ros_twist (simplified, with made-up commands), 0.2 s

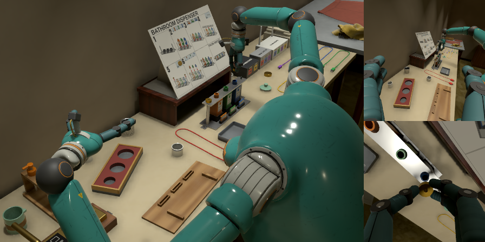R 439 -639 192, 0 0 -100, 66 -75 0, 16, tips 0 -16 145, 12 16 146, -12 17 146. L 429 259 421, 28 -96 -7, -96 -29 5, 126, tips 0 75 145, 12 -74 147, -12 -74 147. Base. Camera -159 902 969, 41 -73 -54, -87 -49 0

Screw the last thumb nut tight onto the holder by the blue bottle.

right_twist: {linear: {x: 0.000, y: 0.000, z: 0.000}, angular: {x: 0.00, y: 0.00, z: 0.00}}
right_gripper: {position: 0.001}
right_thumb: {thumb_x: 0.000, thumb_y: 0.000, thumb_z: 0.000}
right_index: {index_x: 0.000, index_y: 0.000, index_z: 0.000}
right_middle: {middle_x: 0.000, middle_y: 0.000, middle_z: 0.000}
left_twist: {linear: {x: 0.000, y: 0.000, z: 0.000}, angular: {x: 0.00, y: 0.00, z: 0.00}}
left_gripper: {position: 0.126}
left_thumb: {thumb_x: 0.000, thumb_y: 0.000, thumb_z: 0.000}
left_index: {index_x: 0.000, index_y: 0.000, index_z: 0.000}
left_middle: {middle_x: 0.000, middle_y: 0.000, middle_z: 0.000}
cmd_vel: {linear: {x: 0.223, y: -0.031}, angular: {z: -0.37}}
